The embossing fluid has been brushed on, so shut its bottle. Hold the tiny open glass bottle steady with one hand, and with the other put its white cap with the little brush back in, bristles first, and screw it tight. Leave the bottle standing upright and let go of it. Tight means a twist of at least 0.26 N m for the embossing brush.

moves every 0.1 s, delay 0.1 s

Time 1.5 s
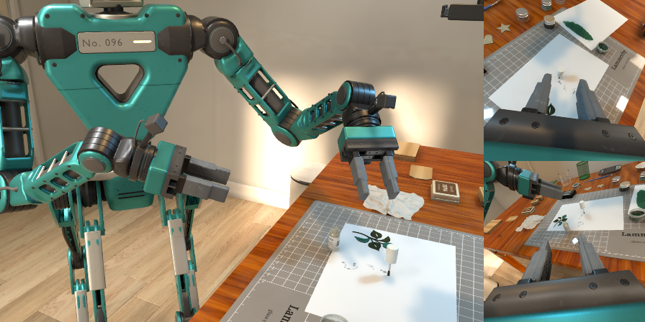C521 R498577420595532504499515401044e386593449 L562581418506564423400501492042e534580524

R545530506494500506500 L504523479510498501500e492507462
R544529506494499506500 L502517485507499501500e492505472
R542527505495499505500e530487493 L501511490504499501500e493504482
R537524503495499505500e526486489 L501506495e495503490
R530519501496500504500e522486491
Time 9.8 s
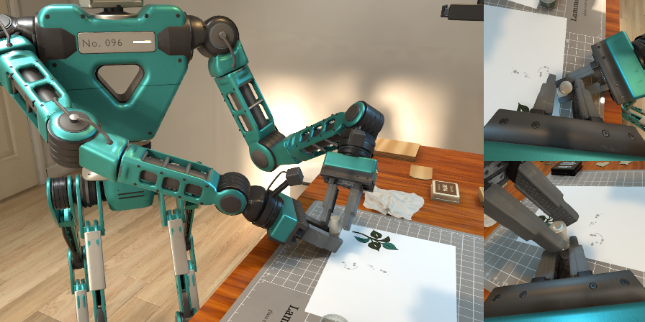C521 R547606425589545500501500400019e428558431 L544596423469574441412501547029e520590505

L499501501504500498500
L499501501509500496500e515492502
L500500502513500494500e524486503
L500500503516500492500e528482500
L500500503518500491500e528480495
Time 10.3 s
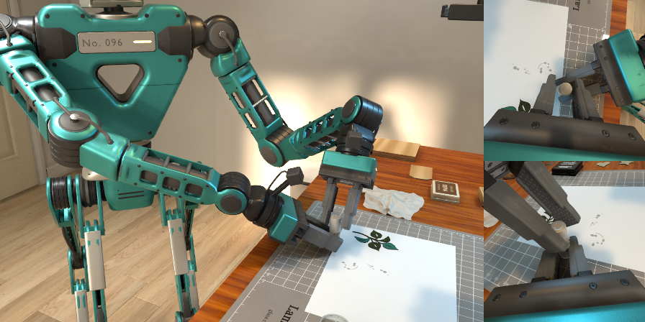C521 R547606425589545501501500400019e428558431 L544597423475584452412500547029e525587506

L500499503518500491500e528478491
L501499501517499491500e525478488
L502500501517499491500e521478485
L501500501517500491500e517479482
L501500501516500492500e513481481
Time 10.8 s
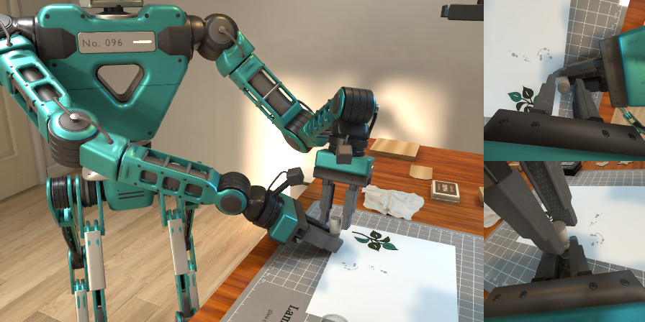C521 R547606424589545500500500400019e428558431 L545597424491598483411500546030e539575500

L501500501512500494500e509485485
L501500501508500495500
L500500501504500497500
hold
hold
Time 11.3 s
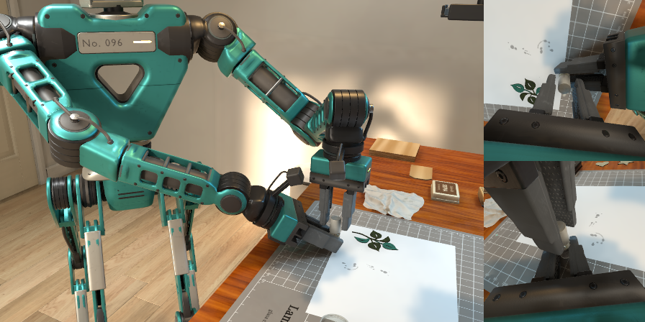C521 R547606424589545500500500400019e428558431 L545597425501600500411501546030e543569493

L500501500500500501470
hold
L500500500
hold
hold
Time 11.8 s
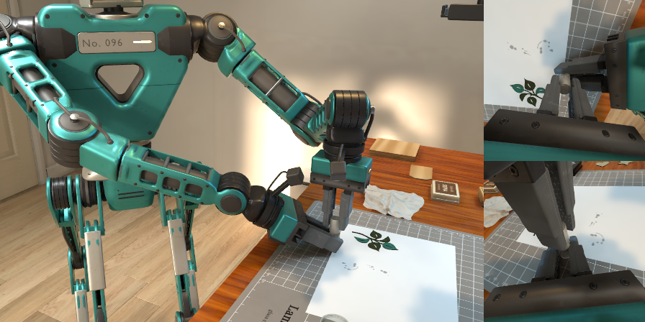C521 R547606425589545500500500400019e428558431 L545597425500600500411500546019e543569493

hold
hold
hold
L499500500500523500500e518479507
L499500500500546500500e529463511
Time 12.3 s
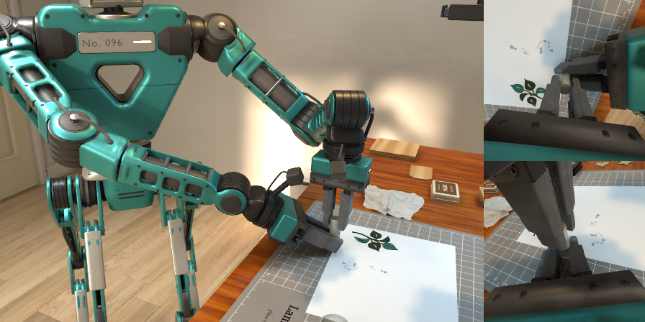C521 R547606424589545500500500400019e428558431 L545597424500600500413500550018e543569493

R501500501 L500500501500553500500
L500500500500553500500e510483503
L499500500500554501500
L499500500500554501500
L499500500500554501500
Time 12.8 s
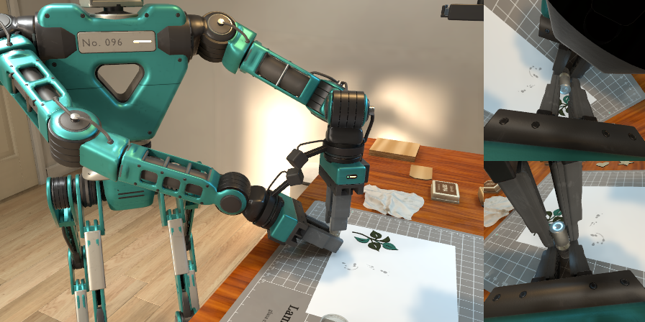C521 R547606425589545500501499400019e428558431 L545597425500600500496500600018e552556496

L499500500500553501500
L499500500500554501500
L499500500500554501500
L499500500500554501500
L499500500500554501500
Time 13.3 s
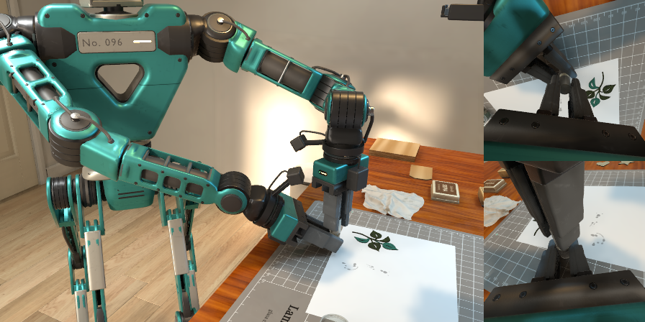C521 R547606425589546500501499400019e428558431 L545597425501600500583499556018e554553497

L499500501500553502500
L499500501500553502500
L499500500500554501500
L499500500500554501500
L499500500501554501500
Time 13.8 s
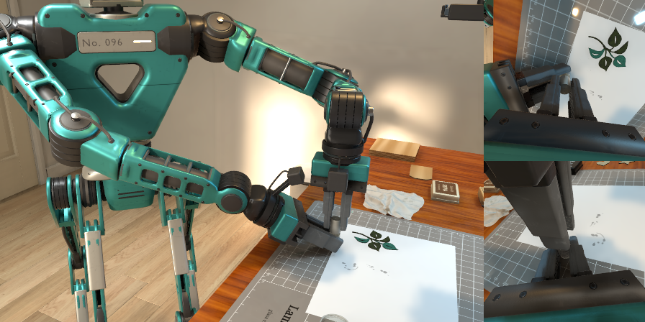C521 R547606425589546500501500400019e428558431 L545597424501600500591499459018e555550497

L500500501501553501500
L500500501501553501500
L500500501500554501500
L500500500500554501500
L500500500501553500500e503492500
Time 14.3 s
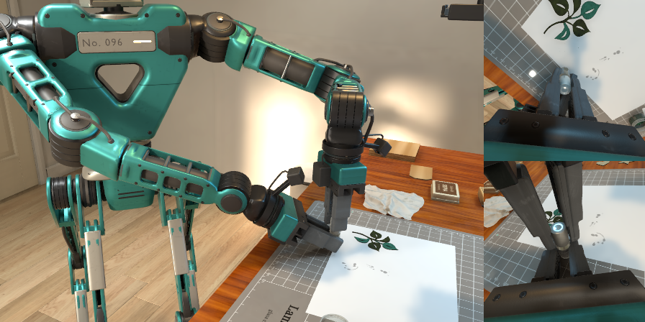C521 R547606425589546500501500400019e428558431 L545597425500600499514499401018e556547497

L500500500501554500500
L500500500500554500500
L500500500500553500500
L500500500500553500500
L500500500500554501500
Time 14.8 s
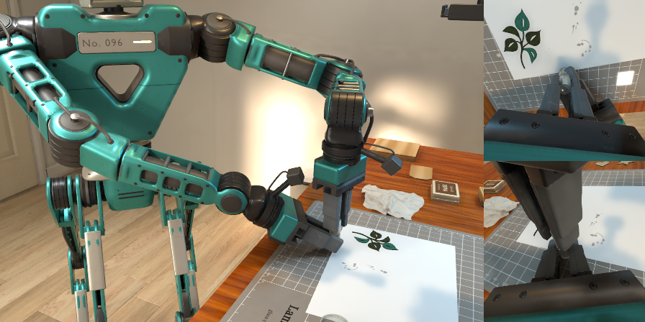C521 R547606424589545500500500400019e428558431 L545598425501600500423500436018e557544497

L500500500500551500500
L500500500500538500500
L499500500500524501500
L499500500500512501500
hold
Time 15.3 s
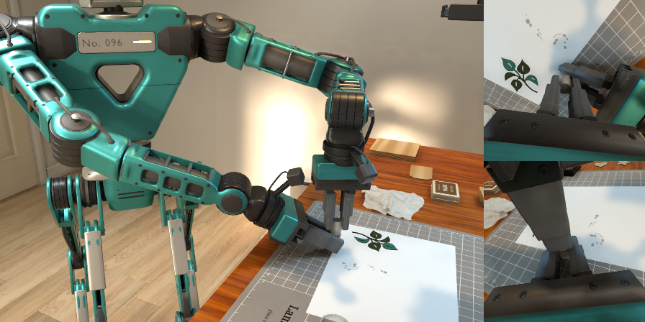C521 R547606424589545499499500400020e429558432 L545598424500600500400500499018e558543497

hold
R499500502500499500521 L498500500500502500516
hold
hold
hold
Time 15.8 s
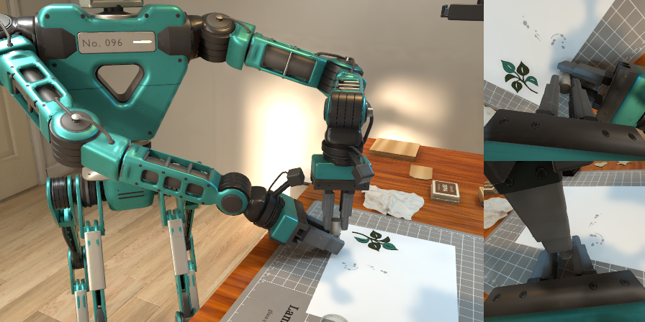C521 R547606424589545499499500400031e429558432 L545598424501600500400501501024e558543497

hold
hold
R498500500500500500509 L501499501
R491498500 L501494501
R483496501500499501511 L500488502500500500507
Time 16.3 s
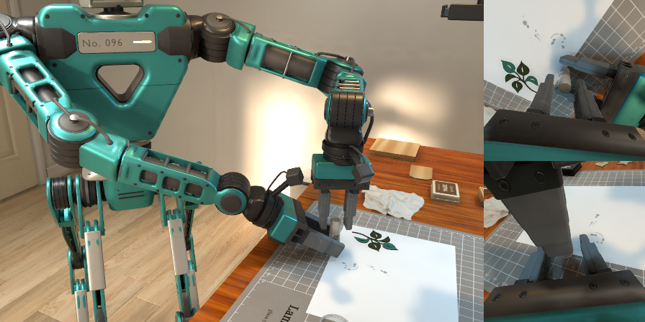C521 R546606425589545500500500400049e428558431 L545597425500600500400500502034e558543497

R471490501 L500483504496499501500
R462484501 L502481507491499502515
R460480499 L503481511486500503500
R465480500500500499500e462507485 L503482515483500503508
R472484501 L503483518482500503500
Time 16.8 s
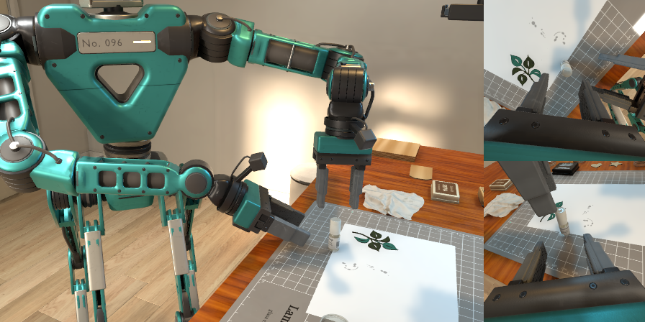C521 R529598424589546500500499400060e409566422 L546588429497599484400497501054e560538507

R478488501 L503484519483500503500
R484492500 L503485518484500504500
R490495500 L503485516485500503500
L501489512489500502500
R499500500 L500493506493500501503
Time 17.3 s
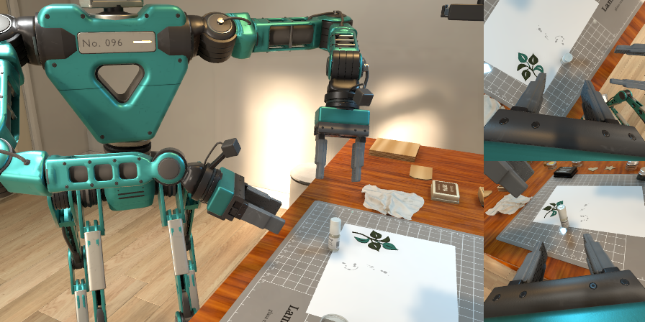C521 R519593424589545500500499400060e397567418 L547579438493589455400493502058e559520534

L500497502496500501500
R500500500
hold
L500500500
hold
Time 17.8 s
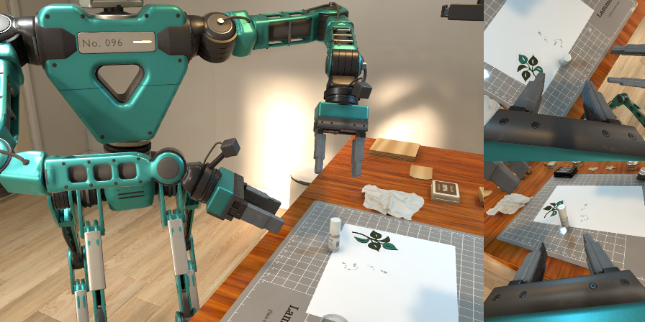C521 R519593424589545500501500400060e397567418 L547578439492586450400492503061e557515538

hold
hold
hold
hold
hold
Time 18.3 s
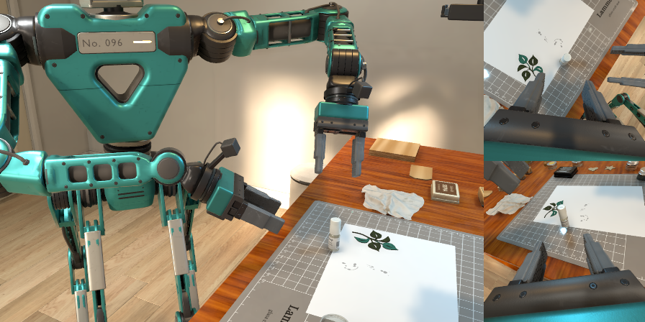C521 R519593424589545500501500400060e397567418 L547578439492586450400492503061e557515538

hold
hold
hold
hold
hold
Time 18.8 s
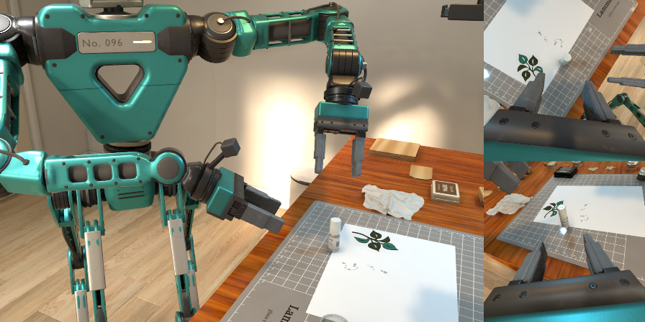C521 R519593424589545500501500400060e397567418 L547578439492586450400492503061e557515538

hold
hold
hold
hold
hold
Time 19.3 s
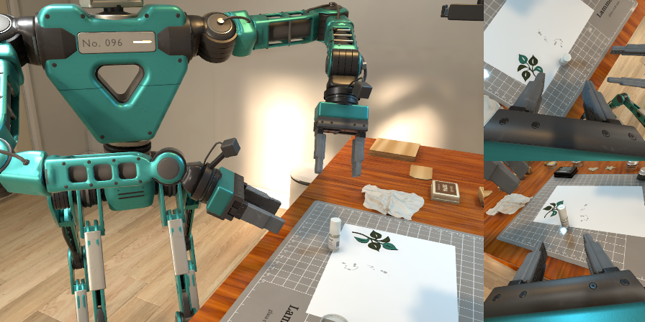C521 R519593424589545500501500400060e397567418 L547578439492586450400492503061e557515538

done
